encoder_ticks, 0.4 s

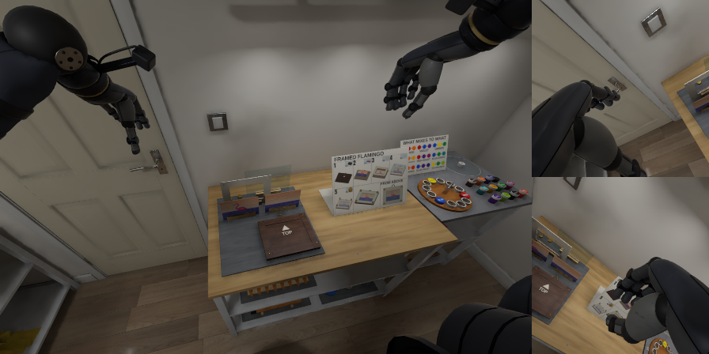R joints 122 79 -76 108 92 -98 29, 431 -401 653, 0 0 -100, 100 0 0, 24, tips 15 27 124, 21 66 125, 4 66 125, -12 67 122, -28 69 109. L joints 94 33 -64 92 63 -97 51, 606 141 581, 0 0 -100, -100 0 0, 96, tips 15 12 123, 21 -106 124, 4 -106 125, -13 -107 122, -28 -104 102. Torso joints 897. Base. Camera 127 -25 816, 72 -21 -66, -28 -96 0
3435,2951,1179,3281,3093,928,2379,24,15,27,124,21,66,125,4,66,125,-12,67,122,-28,69,109,3121,2418,1319,3092,2764,944,2631,96,15,12,123,21,-106,124,4,-106,125,-13,-107,122,-28,-104,102,897,0,0,2048

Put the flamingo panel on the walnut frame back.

3435,2948,1179,3282,3093,927,2382,24,15,27,124,21,66,125,4,66,125,-12,67,122,-28,69,109,3121,2423,1321,3097,2766,943,2631,96,15,12,123,21,-106,124,4,-106,125,-13,-107,122,-28,-104,102,897,42,3,2149
